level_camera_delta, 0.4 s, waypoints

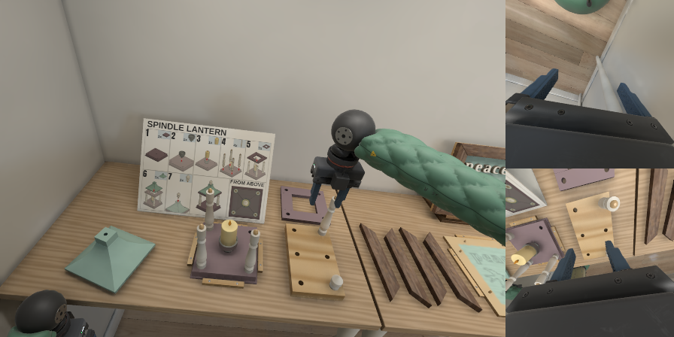R 244 449 497, 0 100 0, 100 0 -3, 56. L -388 850 272, 0 100 0, -99 0 -13, 110. Camera 1528, 7 59 80, 99 -12 0

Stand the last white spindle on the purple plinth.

R553534552500500499500 L500500500500500500500
